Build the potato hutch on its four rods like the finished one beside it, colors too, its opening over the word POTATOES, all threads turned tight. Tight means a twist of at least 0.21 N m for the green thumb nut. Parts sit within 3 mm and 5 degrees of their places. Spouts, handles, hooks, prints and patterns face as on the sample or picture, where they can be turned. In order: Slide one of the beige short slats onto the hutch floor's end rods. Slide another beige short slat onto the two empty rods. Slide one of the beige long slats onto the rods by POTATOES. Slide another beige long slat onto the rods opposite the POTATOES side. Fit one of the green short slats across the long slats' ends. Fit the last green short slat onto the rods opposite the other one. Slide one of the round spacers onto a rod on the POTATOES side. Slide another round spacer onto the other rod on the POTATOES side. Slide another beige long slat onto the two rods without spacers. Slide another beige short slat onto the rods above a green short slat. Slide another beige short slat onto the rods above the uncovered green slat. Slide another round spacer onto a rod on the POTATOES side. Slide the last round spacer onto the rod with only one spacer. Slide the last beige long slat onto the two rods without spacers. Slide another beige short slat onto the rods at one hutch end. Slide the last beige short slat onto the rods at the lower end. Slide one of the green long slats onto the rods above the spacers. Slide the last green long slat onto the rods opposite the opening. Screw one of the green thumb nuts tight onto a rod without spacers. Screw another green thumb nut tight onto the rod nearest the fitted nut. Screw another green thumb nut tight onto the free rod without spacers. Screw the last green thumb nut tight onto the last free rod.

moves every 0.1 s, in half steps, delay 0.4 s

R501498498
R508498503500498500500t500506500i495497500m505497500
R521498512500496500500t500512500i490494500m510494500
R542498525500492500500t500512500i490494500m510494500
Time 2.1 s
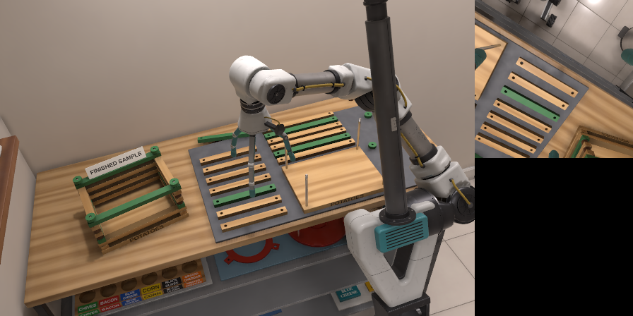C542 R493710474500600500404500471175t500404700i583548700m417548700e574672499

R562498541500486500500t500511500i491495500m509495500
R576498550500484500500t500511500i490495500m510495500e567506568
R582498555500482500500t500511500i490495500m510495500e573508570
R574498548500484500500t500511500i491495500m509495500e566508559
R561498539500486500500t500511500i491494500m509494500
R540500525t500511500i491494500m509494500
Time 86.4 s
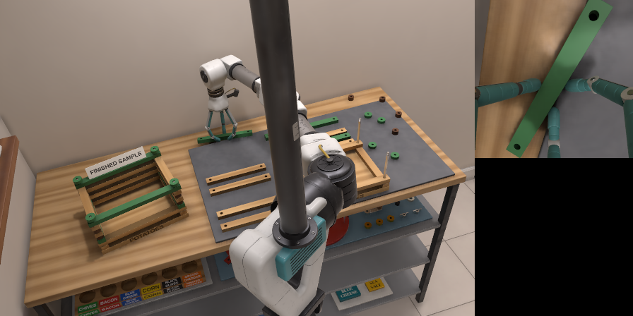C542 R458780598502600499501499400035t500475700i518511699m479512699e513700528

hold
hold
hold
Rm505497499
hold
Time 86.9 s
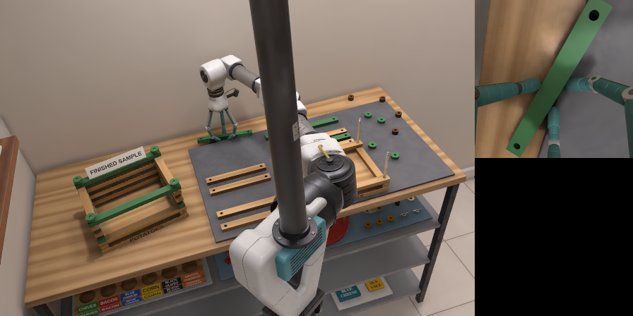C542 R458779598502600499501499400036t500475700i520512699m479512700e513700528

hold
Rm505497500
R506502496
Rt500502499i498499499m503498499
R506500496t500504499i496498499m505497498
R505484498
R508462494
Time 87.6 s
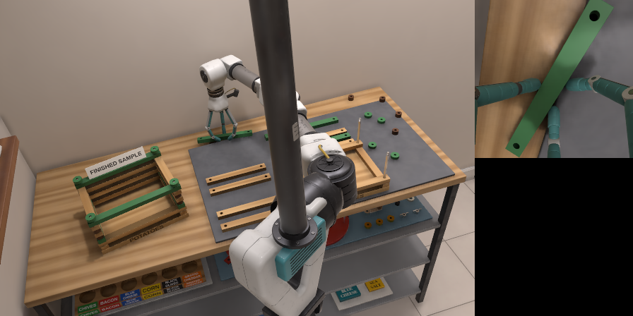C542 R458779598502600499501499400035t500475700i520512699m480512700e513700528

R527436484503508499500m501498500
R554424468503516499500i499498500
R587430452503526497500m500498500
R607442443503532497500
R618452438501536496500
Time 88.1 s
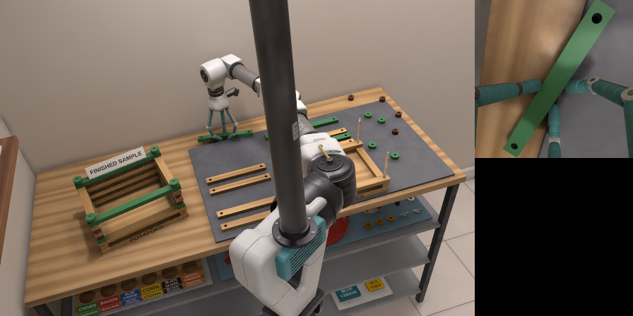C542 R459778598502600499501499400030t500476699i517511699m483511699e514699528

R621456435501536496500
R623458433501538496500i500497500
R623458433503538497500
R623458433503538497500
R623458433503538497500i499499499m502498499
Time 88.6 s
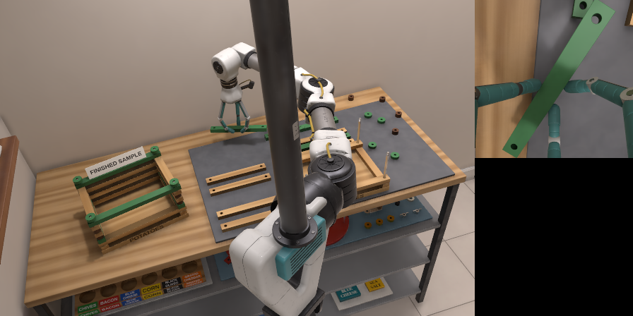C542 R476765590504600501483502401030t500476699i517511699m483510699e542696531

R623458435502536494500
R623458435502536494500
R620458437504536495500
R621456435503538497500
R623458435505538498500
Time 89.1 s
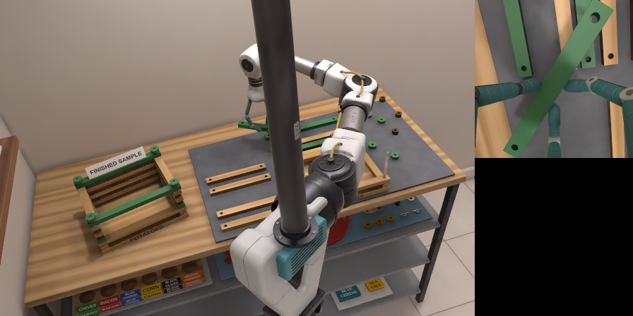C542 R502757577506600503457506410030t500476699i517510699m483510699e571693524

R623458435505538498500
R623458435506538496500e593488418
R623458435506538496500
R621458435505536498500
R623460435505536498500
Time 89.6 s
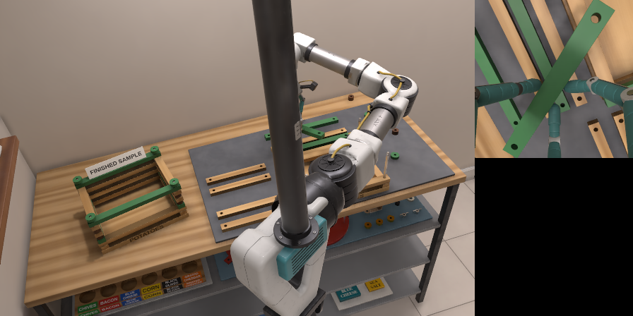C542 R528749564510599504435510425030t500476699i517511699m484510699e594689511

R623460435505538498500e572466392
R623462435505538498500e568442380
R623464435506538496500e559416370
R618472438508536496500e546416370
R597490448506530496500
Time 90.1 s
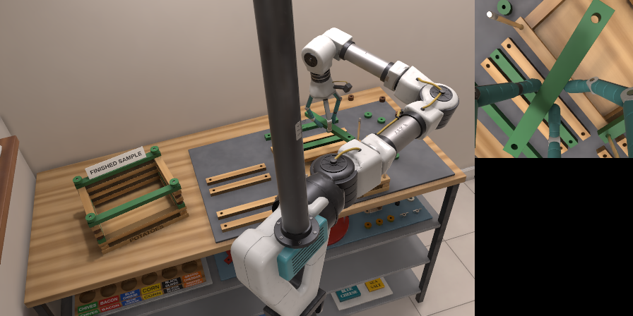C542 R554740551513599506417514445030t500476699i517511699m484510699e613687492

R572506460505522498500
R540512476i500497500m501498500
R519508488500506500500
hold
Ri498499499
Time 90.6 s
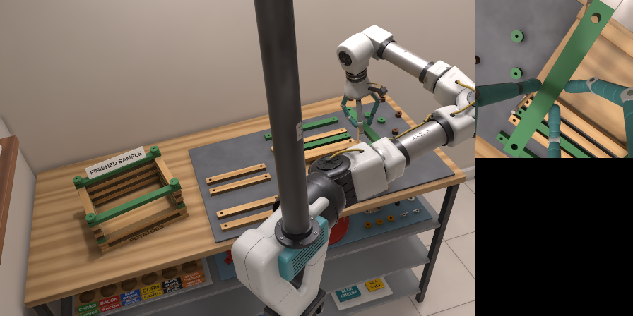C542 R579735539517598507406518470030t500476699i517511699m484510699e625673466

hold
hold
R500500500499500504500
R501502503497502509500
R501506503497502509500
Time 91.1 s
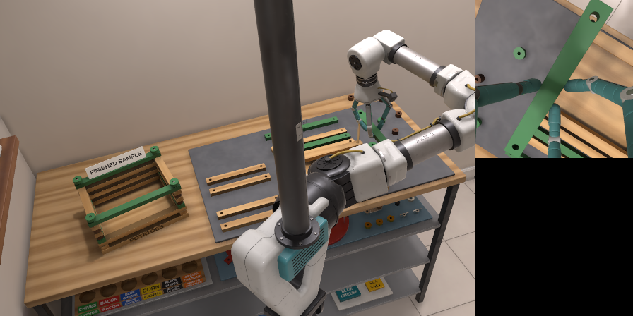C542 R585737536517598507405518475030t500476699i518510699m484510699e626671460

R500510500i500498500
R499514497499500504500
R499516497
R499520497
R499522497
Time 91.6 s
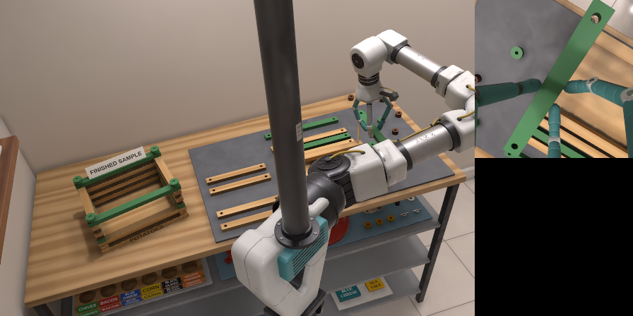C542 R585737537514599505404514476029t500476699i517511698m484510699e627672460

hold
hold
R499500497
hold
hold
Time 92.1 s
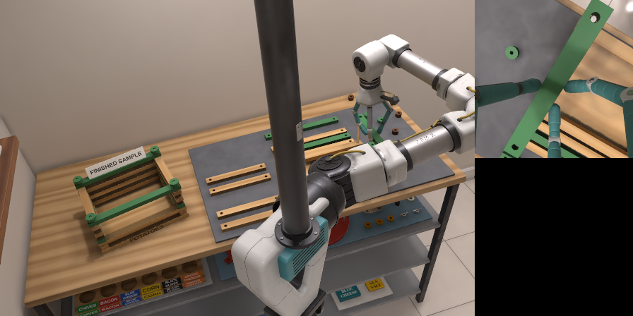C542 R585742536512599504404513475029t500476699i517511699m484510699e627673460

hold
R496498499
hold
hold
hold
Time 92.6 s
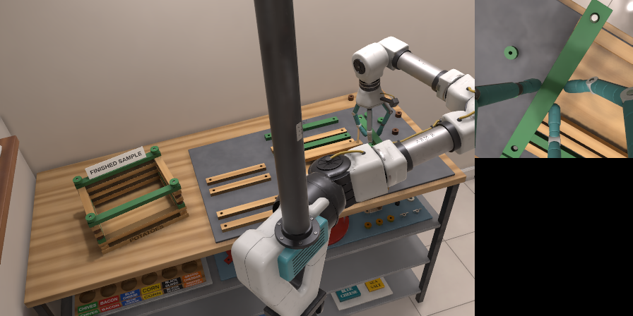C542 R585743537512599504404513475029t500476699i517511699m484510699e627673459

hold
R499516497
R499536497e501514504
R499562497e502518505
R498578499e502520507
R498586499e501516509
R499584497e498512512
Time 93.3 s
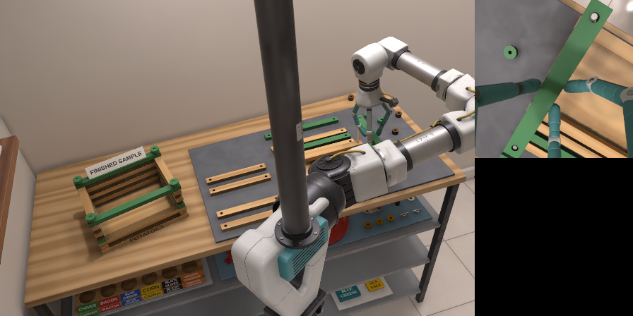C542 R584744537512599504404513475029t500476699i517510699m484510699e627673460

R499568497e499512510
R499548497
R499526497
hold
hold
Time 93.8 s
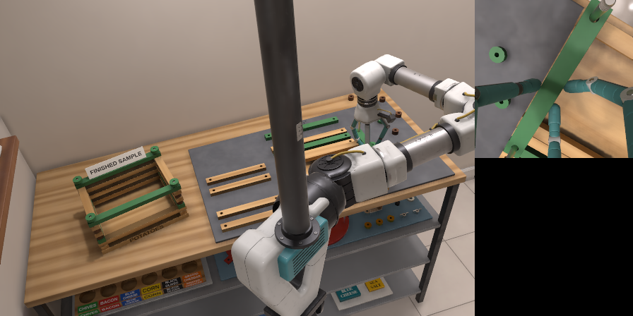C542 R584759537512599504404513475029t500476699i517510699m484510699e627676461

hold
Ri499499500
Rt500502500i501500500m499499500
R498494499t500501500i503501501m497501500
R498478499t500499500i505502501m495502501
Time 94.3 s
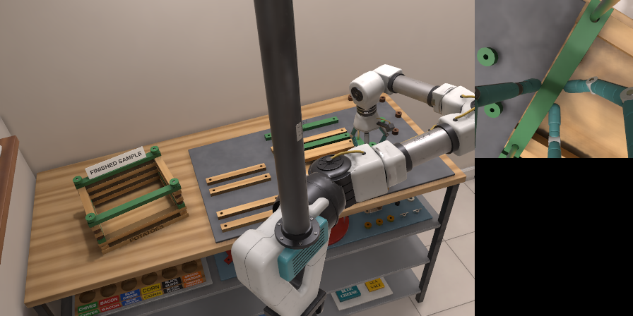C542 R584766537512599504404513475029t500476699i517510699m484510699e627677462

R496456501m495502501
R483426511500498500500
R470404523499494502500e492500529
R456392540499492504500e483504553
R447390549497490503500e475504572
R438396556497490503500e468506584
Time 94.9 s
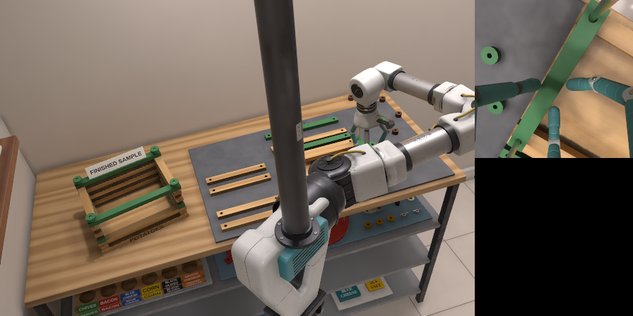C542 R584762537512599504404513475036t500475699i521512699m479512700e627676461

R431408563496488505500e457508597
R419432573496486505500e450518605
R412458581495484507500e438526614
R403476589497484508500e429534615
R402484590497484508500
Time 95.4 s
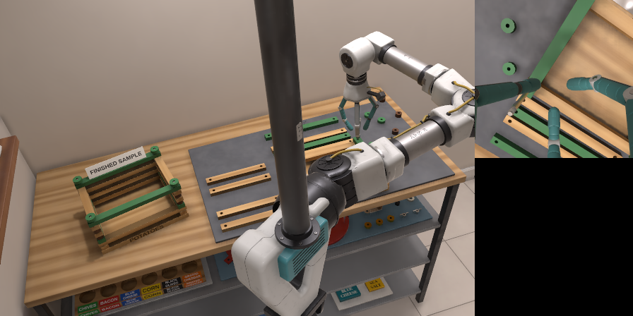C542 R574741546509600504405510469037t500475699i522512699m479513700e623676472

R403486589497484508500
R406488585498484506500
R420490571500486506500
R438490554501490504500
R464490530
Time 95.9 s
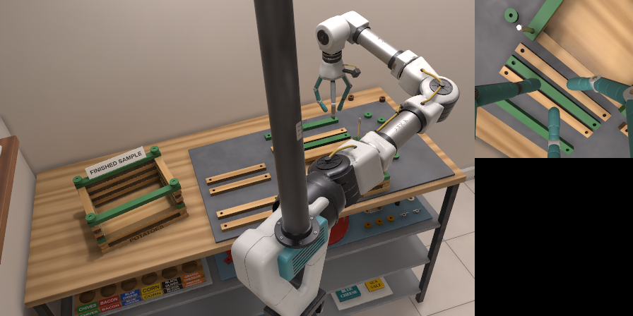C542 R555733564504600501409504459037t500475699i522512699m479513700e610681495

R483494511
hold
hold
hold
B499498500
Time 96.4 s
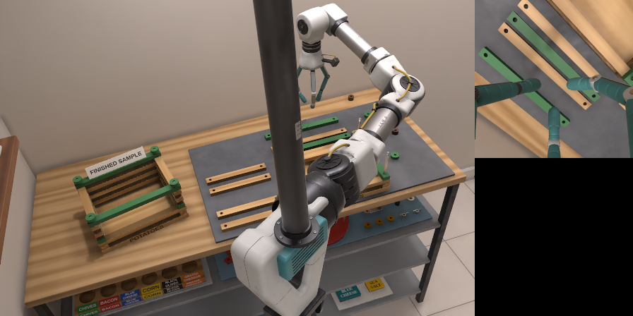C542 R541732577500600499412500452037t500475699i522512699m479513700e594688511

B496492500
B491484500
B486475501
B481467501
B477459501
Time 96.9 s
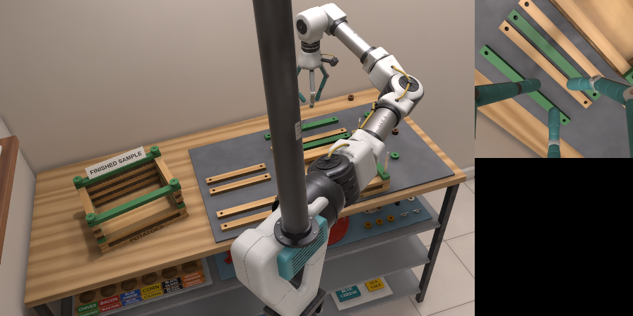C542 R541732577500600500413500452037t500475699i522512699m479513700e594688511

B474454501
B471449501
R499496497 B469445501
R498494495 B467442502
B466441502
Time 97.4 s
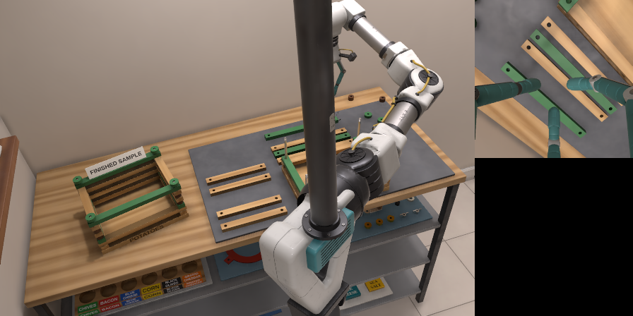C542 R559732583500600500413500451037t500475699i522512699m479513700e610688516

B465440501
B466441501
B467442501
B469446501
B472450501
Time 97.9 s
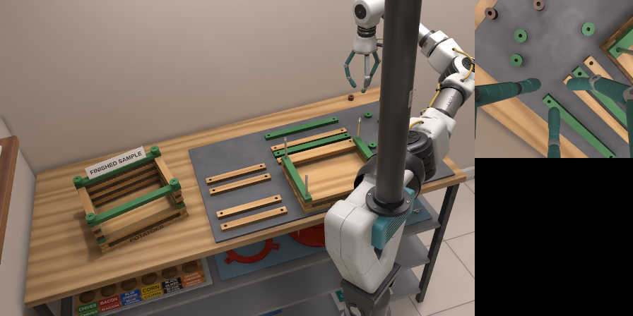C542 R592732594500600500413500451037t500475699i522512699m479513700e642688527

B475456501
B479462501
B483469501
B487476501
B491485500
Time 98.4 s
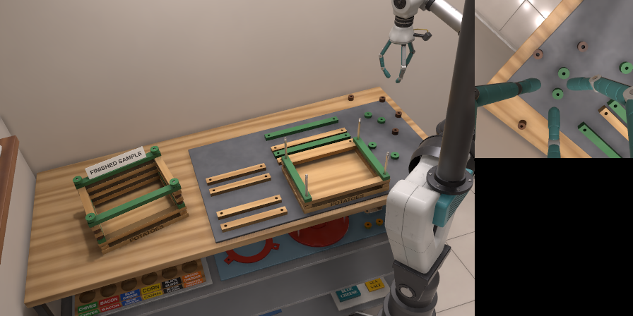C542 R623732605500600500413500451037t500475699i522512699m479513700e674688538

hold
hold
hold
hold
hold
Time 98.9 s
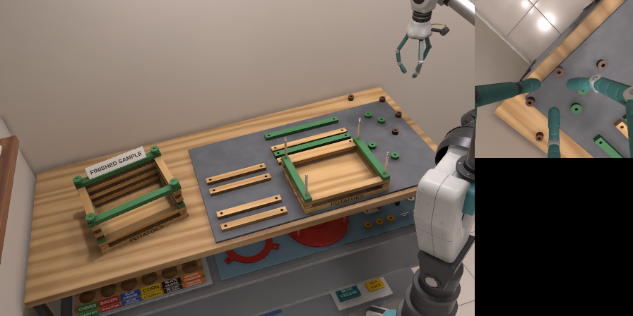C542 R637732609500600500413500450037t500475699i522512699m479513700e690688544

hold
hold
hold
hold
hold
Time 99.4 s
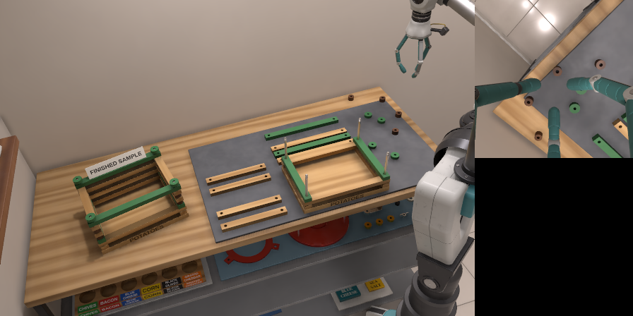C542 R636731608500600500413500450037t500475699i522512699m479513700e691688543

R487510508502498501500
R469526523502494501500
R444546544504490501500
R426562559504488499500
R415572567506486500500
R411576570506486500500
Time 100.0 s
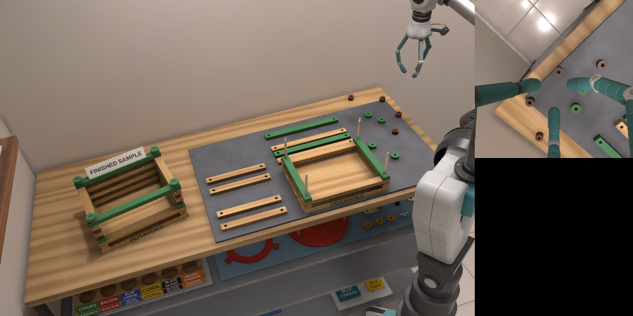C542 R636732609500600500413500450037t500475699i522512699m479513700e691688544

R411576572508486503500
R411576572508484503500
R411576572508484501500
R411576572508484501500
R411576570508486501500
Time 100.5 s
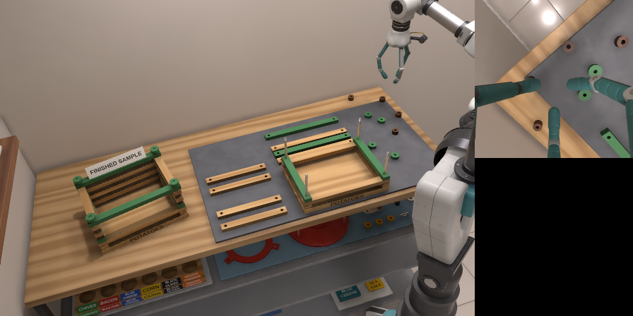C542 R622745622500600502418501443037t500475699i522512699m479513700e677694552

R416574568508486501500
R429568556508488501500
R447556541506490500500
R471534522
R487516508
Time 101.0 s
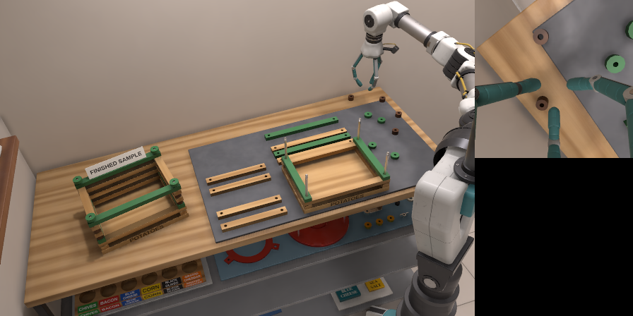C542 R603762638498600506425502434037t500475699i522512699m478513700e655700559

hold
hold
hold
hold
R501508498i499499500m502499499
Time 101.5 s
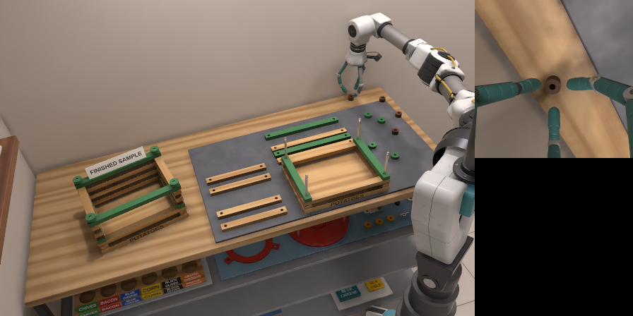C542 R592773647497600509429504430037t500475699i522512699m478513700e639703562

R500520500502500501500t500503499i496497499m505497498
R498530499t500502500i498499500m502498500
R499530497t500502500i497499500m502498500
R499526497t500502500i497499499m502499500
R501522496t500501500i499499500m501500500
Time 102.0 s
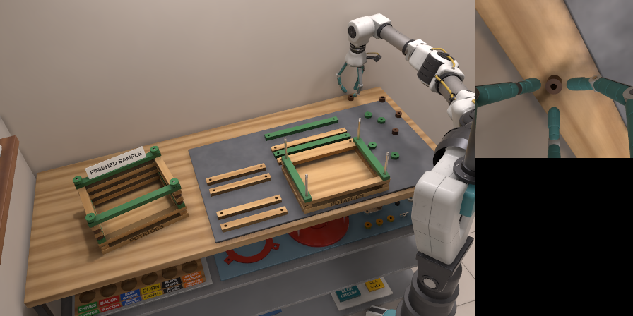C542 R592774647497600509429505430036t500475699i521512699m479512699e639703562

R501516496i501500500m499501500
Ri502501501
hold
hold
Rt500502500i498499500m502499500
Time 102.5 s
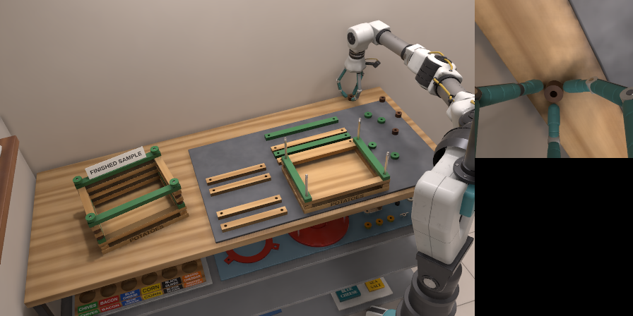C542 R592781648497599510429505430028t500478699i517510699m483510699e638705561

Rt500504500i496498500m504498500
hold
Rt500504500i496498500m503498500
Rt500504500i496498500m503498500
Ri496498500m504498500
Rt500501500i498499500m502499500
Rt500505498i493496497m507496497
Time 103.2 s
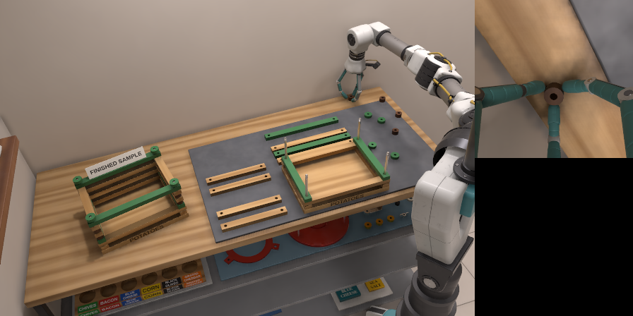C542 R592782648497599510429505430024t500482699i515509699m484509699e637706561

Rt500509497i488493495m512493495
hold
R500492494i488493495
R500476494
R501456492
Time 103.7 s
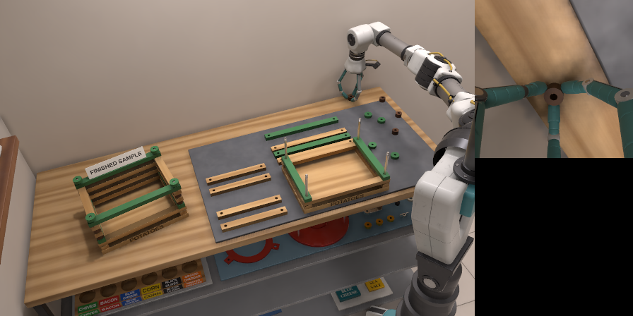C542 R592782648497599510429505430019t500484699i514508700m486508699e637706561

R500430475500496500500m511495496
R500414451501490498500
R499412419501482498500
R502422393499476497500
R502434374496474499500
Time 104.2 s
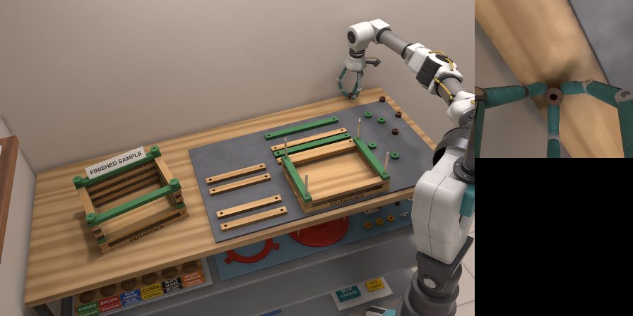C542 R592778648497599510429505430018t500484699i513508699m486507699e638705561

R503440367496472499500
R501440367496470499500
R499442366496470499500
R499442366496470499500
R499442366496470499500
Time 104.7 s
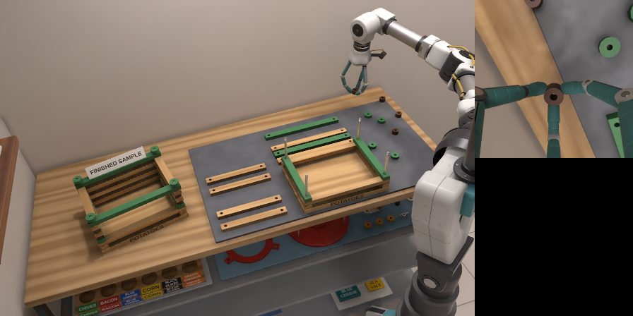C542 R592762629497599510440506420018t500484699i513508699m486508699e655702559

R501440367494470498500
R501440367494470498500
R501440367496470499500
R499440366496470499500
R499444366496470499500i489492495
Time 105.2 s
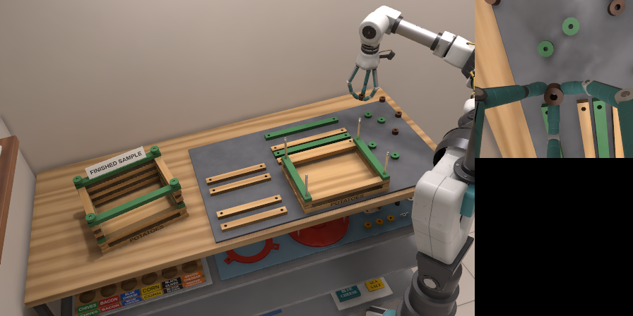C542 R592750602496600509458506409018t500484699i513508699m486508699e670698555

R500452364496470499500
R500464362496468499500
R501474360496468499500
R500484358496468499500e512492496
R500490358496468499500e503492499
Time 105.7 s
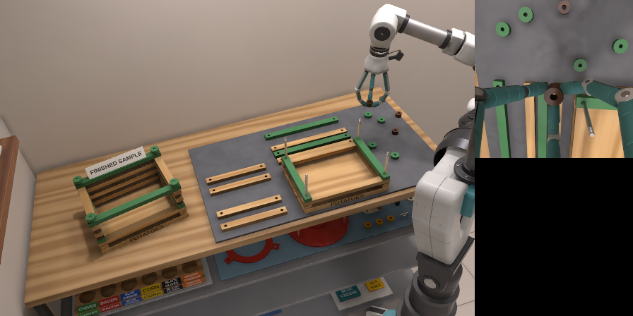C542 R592738574496600506479505402018t500484699i513507699m486508699e677695552

R498494355496468499500
R500496356496468499500
R500496356498468499500
R500498362498468499500
R500506386498474499500
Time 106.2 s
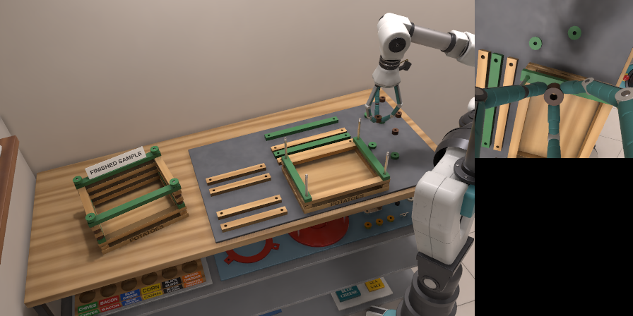C542 R592734545495600504502504400018t500484699i514507699m487508699e678693552

R500514415496480499500
R501514449i488494496
hold
hold
hold
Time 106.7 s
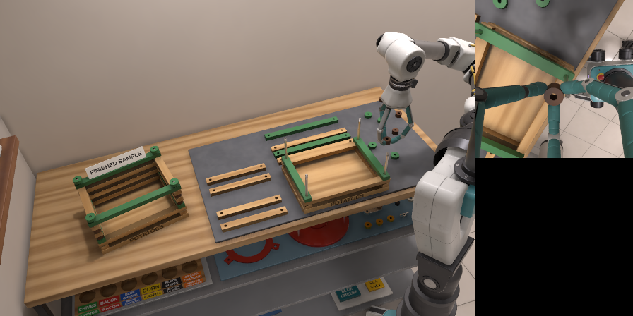C542 R592735518495600503523504403018t500484699i514507699m487508699e668695556

hold
R499506496501500503500
R499512496504500506500
R499516496
R501516496
R499524496
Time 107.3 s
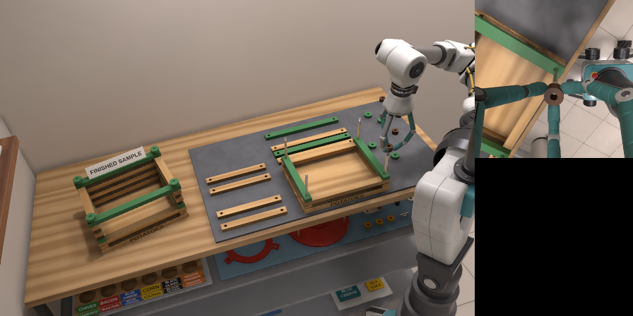C542 R593736514495600501526502404018t500484699i513508699m487508699e665696557

R499536497
R499556496
R499574497
R501584496
R501584496
